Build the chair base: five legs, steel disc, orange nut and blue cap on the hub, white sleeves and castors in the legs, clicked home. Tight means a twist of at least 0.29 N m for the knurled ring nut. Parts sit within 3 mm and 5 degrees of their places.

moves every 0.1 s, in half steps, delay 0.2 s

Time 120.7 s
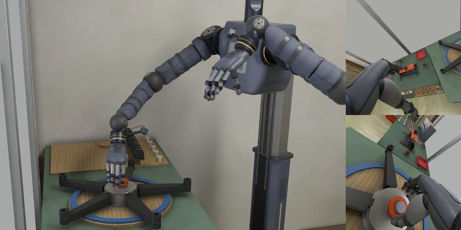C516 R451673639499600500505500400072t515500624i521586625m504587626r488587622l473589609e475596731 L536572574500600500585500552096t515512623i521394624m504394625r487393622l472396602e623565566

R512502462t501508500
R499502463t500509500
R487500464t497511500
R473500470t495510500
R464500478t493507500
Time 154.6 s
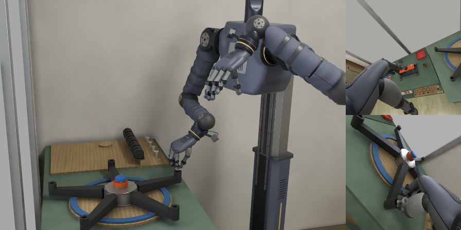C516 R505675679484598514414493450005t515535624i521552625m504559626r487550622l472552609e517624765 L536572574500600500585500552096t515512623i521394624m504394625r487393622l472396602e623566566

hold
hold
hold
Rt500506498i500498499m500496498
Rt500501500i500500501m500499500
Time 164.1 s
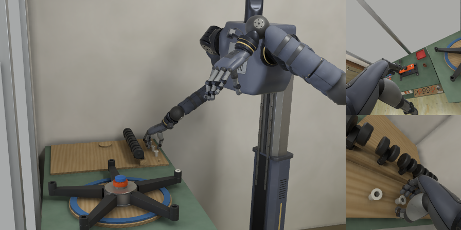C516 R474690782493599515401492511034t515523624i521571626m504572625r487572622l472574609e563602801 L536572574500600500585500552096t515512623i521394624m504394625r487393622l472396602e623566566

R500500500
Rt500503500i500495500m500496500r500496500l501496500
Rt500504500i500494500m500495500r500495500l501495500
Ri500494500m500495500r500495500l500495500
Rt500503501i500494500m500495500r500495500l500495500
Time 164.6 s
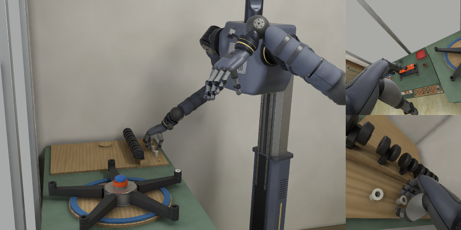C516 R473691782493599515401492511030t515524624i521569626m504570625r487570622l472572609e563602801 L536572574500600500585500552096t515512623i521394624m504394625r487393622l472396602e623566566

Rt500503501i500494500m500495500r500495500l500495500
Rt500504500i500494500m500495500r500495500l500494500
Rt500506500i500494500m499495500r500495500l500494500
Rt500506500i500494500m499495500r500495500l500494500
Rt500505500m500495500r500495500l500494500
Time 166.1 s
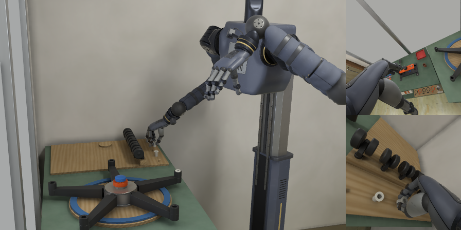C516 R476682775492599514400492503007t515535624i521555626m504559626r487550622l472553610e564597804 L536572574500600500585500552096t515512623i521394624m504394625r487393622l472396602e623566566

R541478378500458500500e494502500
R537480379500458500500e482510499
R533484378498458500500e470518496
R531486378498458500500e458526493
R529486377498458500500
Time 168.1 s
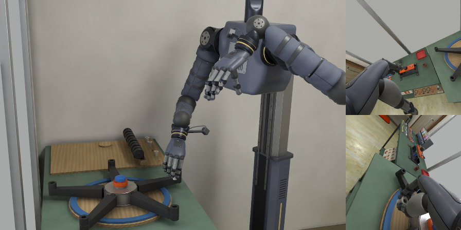C516 R502668640486599493499492400007t515535624i521555626m504558626r487550622l472552610e513626750 L536572574500600500585500552096t515512623i521394624m504394625r487393622l472396602e623565566

R495504375498460500500
R493508383499464498500
R494514412499472498500
R496518443498482500500e495468431
R499512473e496482466
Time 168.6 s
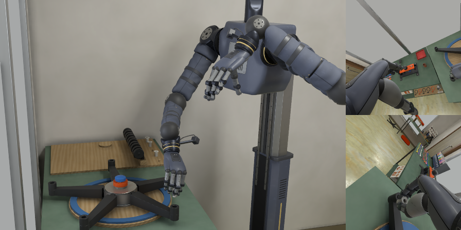C516 R502670609489599489533493406007t515535624i521555626m504558626r487550622l472552610e501616716 L536572574500600500585500552096t515512623i521394624m504394625r487393622l472396602e623565566

hold
hold
hold
R500508500498500501500
R500516498495500503500e500500502
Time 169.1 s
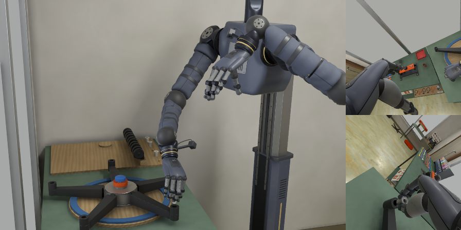C516 R502672602490599487540492409007t515535624i521555626m504558626r487550622l472552610e500611706 L536572574500600500585500552096t515512623i521394624m504394625r487393622l472396602e623566566

R502518499497500503500e496496499
R500512500e494494499
R500512500500500502500e494494499
R500510500e494494499
R500506500
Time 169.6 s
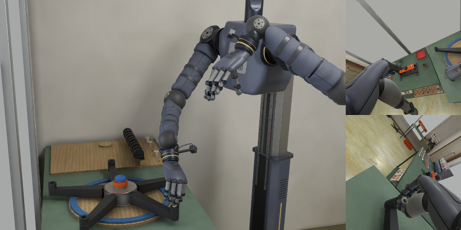C516 R502676601488598485540491409007t515535624i521555626m504558626r487550622l472552610e500611706 L536572574500600500585500552096t515512623i521394624m504394625r487393622l472396602e623566566

hold
hold
Rt500507498i500495498m500497498
Rt500501500i500500501m500500501
Rt500499500i500502500m500502500r500502500l500502500
Rt500498500i500503500m500503500r500503500l500503500
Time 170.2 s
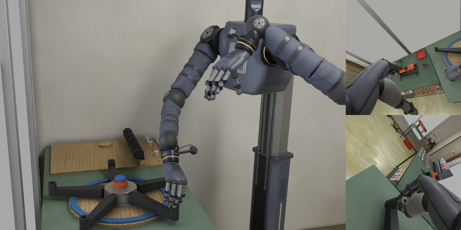C516 R502676601488598485540491409008t515534624i521555626m503558625r487550622l472552610e499610706 L536572574500600500585500552096t515512623i521394624m504394625r487393622l472396602e623566566

Rt500496500i500505500m500504500r500505500l500505500
Rt500493500i500513498m500507500r500512500l500510500
R500500502t500487500i500518497m500511500r500516500l500519500
Rt500492500i500518498
Ri500508500r500510500
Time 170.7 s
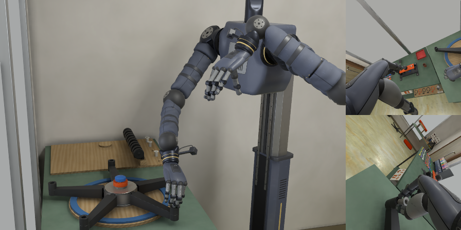C516 R502677601488598485540491409021t515528625i521562627m503565626r487559622l472561610e499610706 L536572574500600500585500552096t515512623i521394624m504394625r487393622l472396602e623566566

Ri500500501r500506500
Ri500497500
hold
R500488500
R500468500
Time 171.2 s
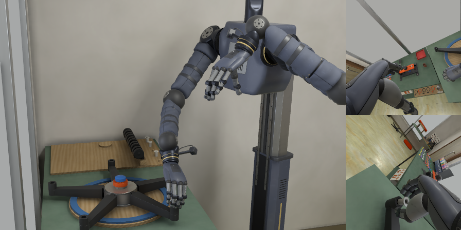C516 R502677601488598485540491409036t515521625i521573626m503572626r487573622l472574610e499610706 L536572574500600500585500552096t515512623i521394624m504394625r487393622l472396602e623566566

R495462505503500495500
R487472517514498487500
R484486521520498485500
R483498518519500484500
R488508514514500487500
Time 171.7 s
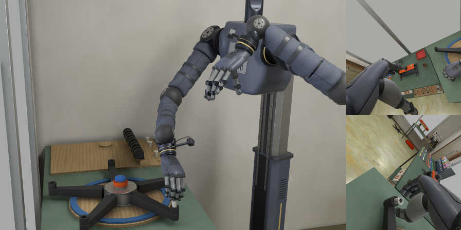C516 R500670604494599491541495409036t515521625i521572626m503572626r487573622l472574610e496608707 L536572574500600500585500552096t515512623i521394624m504394625r487393622l472396602e623566566

R496516507
R501522504e504498493
R499532506m501501500e500496494
R499540506e501496490
R496546507504500501500e505500489
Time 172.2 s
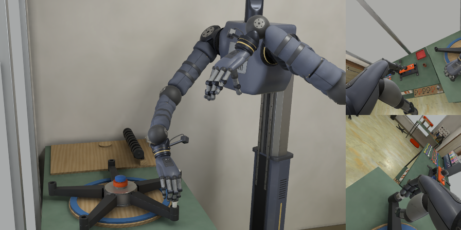C516 R499672606501600498541498409035t515521625i521571625m504571625r487573622l472574610e495605704 L536572574500600500585500552096t515512623i521394624m504394625r487393622l472396602e623565566

R496552509m500503501e509502490
R496552509i500503501e511504490
R496544509e511504490
R495538513i500504501m500504502
Ri500505502m500505503
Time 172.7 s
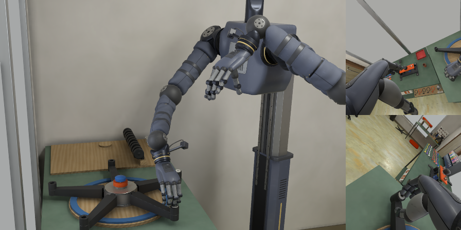C516 R499677605502600497541496409034t515521625i521570624m504570624r487573622l472574610e495604702 L536572574500600500585500552096t515512623i521394624m504394625r487393622l472396602e623566566

Ri500505502m500505503
Ri500505502
R496532509t500501500i500503501m500503502r500499500
R498522510
R498510508e492490498
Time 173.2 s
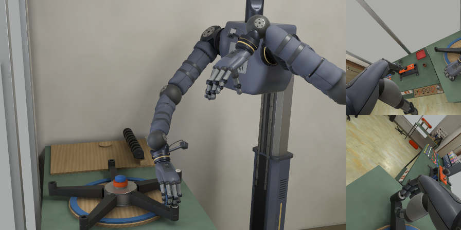C516 R499677606502600496541495409035t515521625i521570625m504571624r487573622l472574610e495604702 L536572575500600500585500552096t515512623i521394624m504394625r487393622l472396602e623566566

R499502504i500502501m499502502e488488497
R499492512505502503500
R496482530503506503500
R490480562500514502500i500498500m500499500
R487486600498522501500m501498499
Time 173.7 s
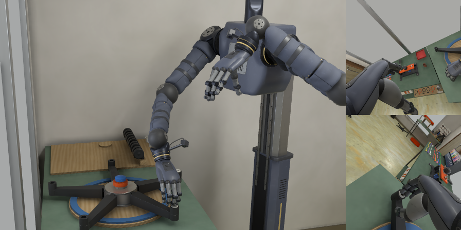C516 R499676608500600500540500408037t515522625i521573626m503574627r487572622l472574610e492603703 L536572574500600500585500552096t515512623i521394624m504394625r487393622l472396602e623566566

R484492626498526501500
R485494632498528501500
R485496632500528502500
R485498630500528502500
R483500630500528502500
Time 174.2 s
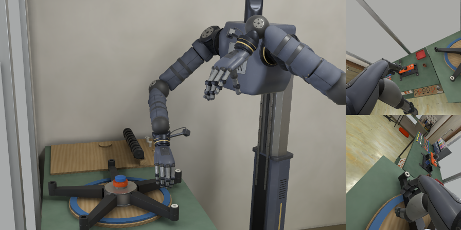C516 R494672637498600497518498402035t515522625i521571626m504572626r487572622l472574610e482605734 L536572574500600500585500552096t515512623i521394624m504394625r487393622l472396602e623566566

R483500630500528502500
R483500632500528502500
R483500632500528502500
R483502630500528502500
R484502628499528504500
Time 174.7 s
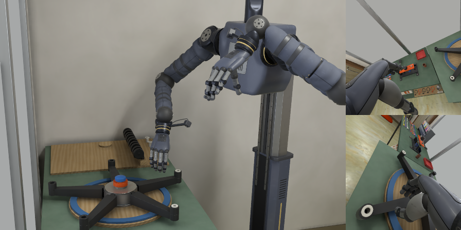C516 R488672672495600497492497400035t515522625i521571626m504572626r487572622l472574610e488603771 L536572574500600500585500552096t515512623i521394624m504394625r487393622l472396602e623566566

R483502630499528504500
R483502630501528502500
R484504628501528502500
R484504626501528502500
R485504622501528502500e525424548
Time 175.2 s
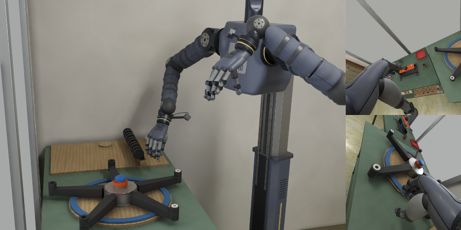C516 R483672708492600498465495406035t515522625i521571626m504572626r487572622l472574610e499587800 L536572574500600500585500552096t515512623i521394624m504394625r487393622l472396602e623566566

R486504618501526504500e512424534
R485506614499526504500e508432525
R485506614500526502500e502436517
R487506614501526502500
R486508618501526502500
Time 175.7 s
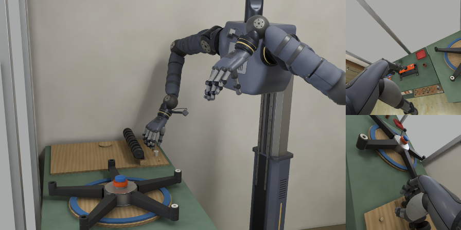C516 R478673740488599500444494418035t515522625i521571626m504572626r487572622l472574610e505567812 L536572574500600500585500552096t515512623i521394624m504394625r487393622l472396602e623566566

R485508624501528502500
R484508628501528502500e459460481
R483510630501530502500e480478491
R484512628501530502500e500496502
R487518625501528502500e513508507
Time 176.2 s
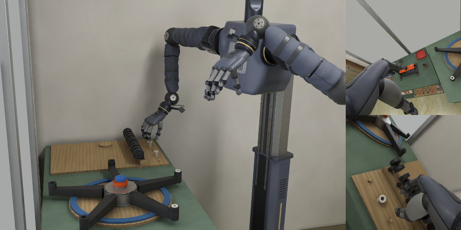C516 R473674774487599504425493434035t515522625i521571626m504572626r487572622l472574610e497553810 L536572574500600500585500552096t515512623i521394624m504394625r487393622l472396602e623565566

R489522598501522502500e522520512
R494524564501514502500e526526513
R496516532502508500500e519518507
R499508510e508508500
Re502500500
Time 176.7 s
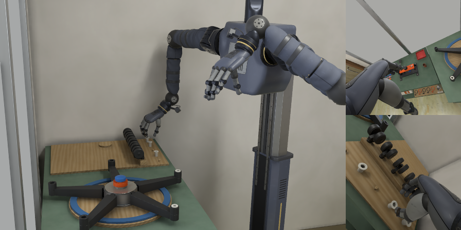C516 R469680799486599507414491450035t515522625i521571626m504572626r487572622l472574610e501555811 L536572574500600500585500552096t515512623i521394624m504394625r487393622l472396602e623566566

hold
hold
R500512500
R499528498500500502500
R499538498
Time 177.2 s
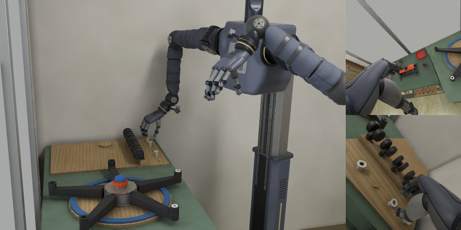C516 R469680800486599508414492450035t515522625i521571626m504572626r487572622l472574610e502556812 L536572574500600500585500552096t515512623i521394624m504394625r487393622l472396602e623566566

R500538498e528544505
R502532499
R500524498
R500514500
hold
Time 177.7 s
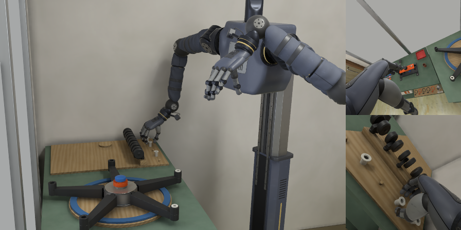C516 R469690799486599508414491450035t515522625i521571626m504572626r487572622l472574610e509566814 L536572574500600500585500552096t515512623i521394624m504394625r487393622l472396602e623565566

hold
Rt500503500i500496500m500496500r500497500l500498500
Rt500506500i500493500m500494500r500495500l500495500
Ri500493500m500494500r500495500
Rt500505500i500493500m500494500r500495500l500495500
Rt500505500i500493500m500494500r500495500l500494500
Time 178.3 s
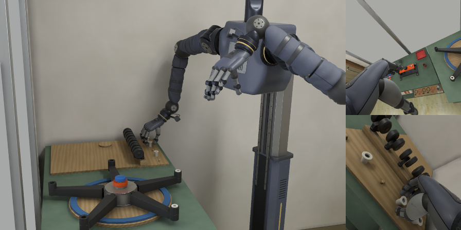C516 R469691799485599508414491450031t515524625i521569626m504570626r487570622l472573610e510568814 L536572574500600500585500552096t515512623i521394624m504394625r487393622l472396602e623565566

Rt500505500i500493500m500494500r500495500l501494500
Rt500505499i500493499m500494499r500495500l501494500
Rt500505499i500493499m500494499r500495500l500494500
Rt500501500i500498500m500497500r500495500l500494500
Rt500505499i500497499m500499499r500491500l500492500
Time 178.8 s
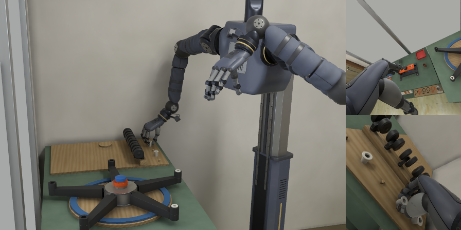C516 R469691799486599508414491450012t515532625i521557626m504559626r487562622l473563610e510568814 L536572574500600500585500552096t515512623i521394624m504394625r487393622l472396602e623565566

Rt501512496i499494497m500498498r500493500
Rt501516495i499492497m500497498
R500498500m500496498
R500482500t501509497i500494498
R500460502t500508498
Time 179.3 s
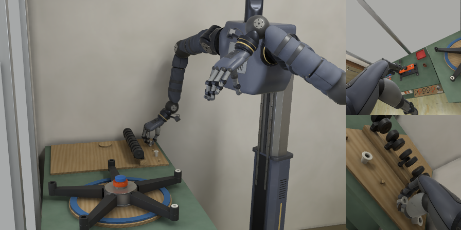C516 R469691799486599508414491450008t515534624i521555625m504559625r487552622l472554610e510568814 L536572574500600500585500552096t515512623i521394624m504394625r487393622l472396602e623565566

R500434502
R500416498
R499404498t501510497m500495498
R498398500t501511496e420402442
R492394498t501513496i499494498m501494498e440406443
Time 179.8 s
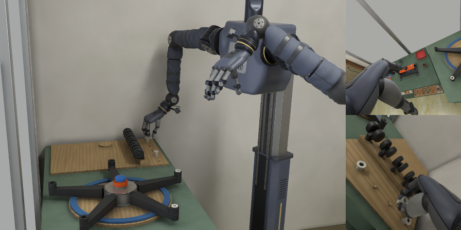C516 R469677799485599508414491450007t515534624i521554625m504559625r487551622l472553610e499554811 L536572574500600500585500552096t515512623i521394624m504394625r487393622l472396602e623565566

R483398496t501512496e465408452
R463420491i499493497m501493497r500499500l500499500e503418480
R441448487500500500500e538442514
R426464483e558462533
R412468480e562482541
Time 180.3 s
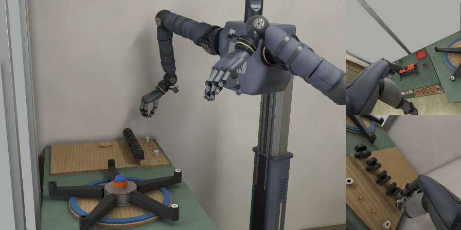C516 R464651798485599508414491450006t515535624i521554625m504559626r487551622l472553610e487529798 L536572574500600500585500552096t515512623i521394624m504394625r487393622l472396602e623566566

R405468478e559502542
R401468475e548522537
R409470475e537536532
R429476480e522534520
R453484488e512528511
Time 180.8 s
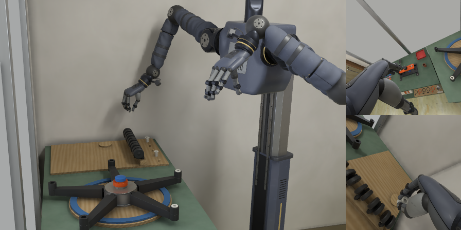C516 R441642792486599508414492450006t515535624i521553625m504559626r487550622l472552610e502526809 L536572574500600500585500552096t515512623i521394624m504394625r487393622l472396602e623566566

R479492495e509514506
R494496499
hold
Rt501512496i499495499m500492497
hold
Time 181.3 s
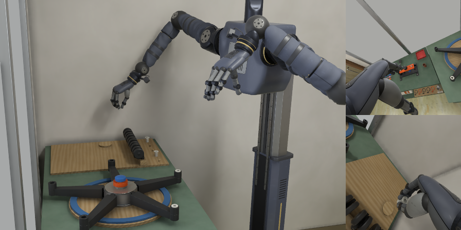C516 R430639789486599508414492450006t515535624i521553625m504559626r487550622l472552610e506532812 L536572574500600500585500552096t515512623i521394624m504394625r487393622l472396602e623565566

R498500500
hold
R499500498
R499500498
R497500495
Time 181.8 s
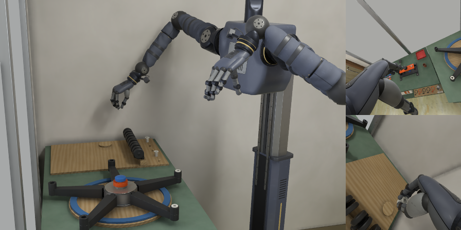C516 R430639789485599508414491450006t515535624i521554626m504558626r487550622l472552610e506532812 L536572574500600500585500552096t515512623i521394624m504394625r487393622l472396602e623566566

R497502495
R498502493
R496502493e492502498
R494502492e496504501
R496502493e494502499
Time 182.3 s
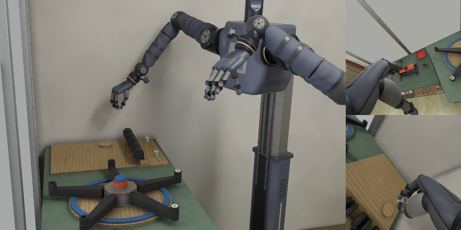C516 R429639787486599508414491450006t515535624i521554626m504558626r487550622l472552610e505532812 L536572574500600500585500552096t515512623i521394624m504394625r487393622l472396602e623565566

R494502490e496504501
R495504488t499512496i500494497e494508499
R493504488e491504496
R493504488e489504495
R491502487e491502496
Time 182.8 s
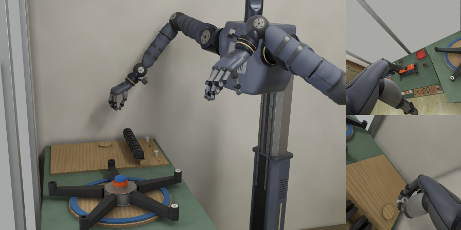C516 R428640785485599508414491450006t515535624i521553625m504558626r487550622l472552610e503534811 L536572574500600500585500552096t515512623i521394624m504394625r487393622l472396602e623566566

R491502487e489506495
R491504487e491506496
R491504487e494510499
R491504485i499496499m501491496e494510499
R489504485e489508495
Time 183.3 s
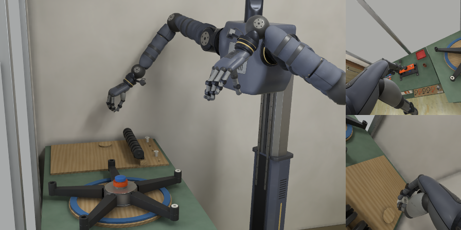C516 R426641781486599508414491450005t515535624i521553625m504558626r487550622l472552610e500535810 L536572574500600500585500552096t515512623i521394624m504394625r487393622l472396602e623566566

R489504485e489510495
R489504485e494512499
R492504483500498500500e494512499
R492504483e494514499
R491504485e500516502
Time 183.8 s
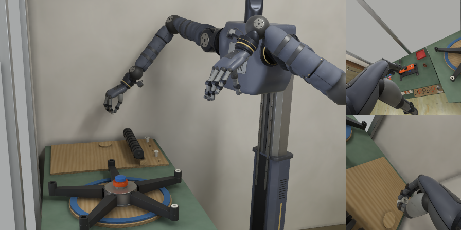C516 R423642777486599508414491450006t515535624i521553625m504558626r487550622l472552610e498538809 L536572574500600500585500552096t515512623i521394624m504394625r487393622l472396602e623566566

R491504485e500518502
R492504483e500522502
R492506482e505526505
R492504482500498500500e505526505
R494504484e503522505
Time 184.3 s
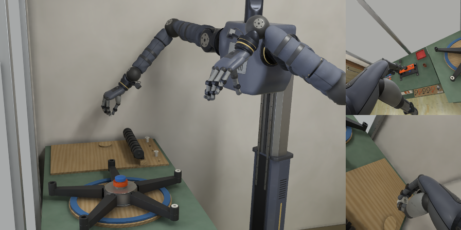C516 R421643773486599508414492450006t515535624i521553625m504558626r487550622l472552610e498542809 L536572574500600500585500552096t515512623i521394624m504394625r487393622l472396602e623566566

R495504486500498500500e501520504
R495504486e498516500
R496504484500498500500e498516500 Le502500500
R494506482500496500500e496516499
R493504480500496500500e493514496
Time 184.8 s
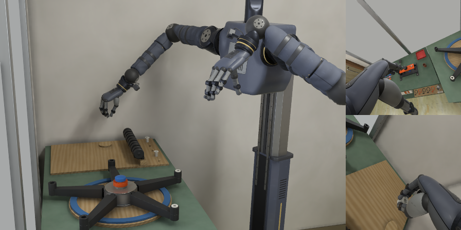C516 R419645769486599508415492449006t515535624i521553625m504558626r487550622l472552610e498548810 L536572574500600500585500552096t515512623i521394624m504394625r487393622l472396602e623566566

R498508477500496500500e493512494
R495508470500494502500
R498512458500488500500
R503520431500476500500e475528483
R513524410500464500500e469524478
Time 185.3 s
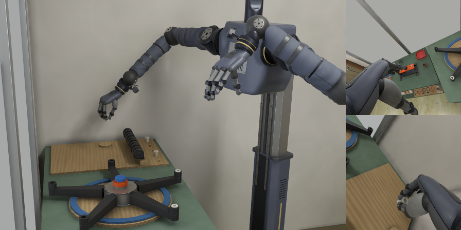C516 R418647762485599507417491445006t515535624i521553625m504558626r487550622l472552610e496552809 L536572574500600500585500552096t515512623i521394624m504394625r487393622l472396602e623566566

R517516418500464500500e467510477
R517508440500470500500e472498480
R516502454500476500500t500511497m501490495
R515500465500480500500
R514500469498482500500
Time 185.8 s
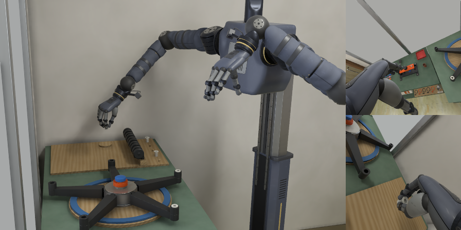C516 R421651743484599503435492424006t515535624i521553625m504558626r487550622l472552610e489556803 L536572574500600500585500552096t515512623i521394624m504394625r487393622l472396602e623565566

R509498471498482500500
R507496471500482500500
R509494471500484500500
R510494469500484500500
R510492469500482500500t501513496
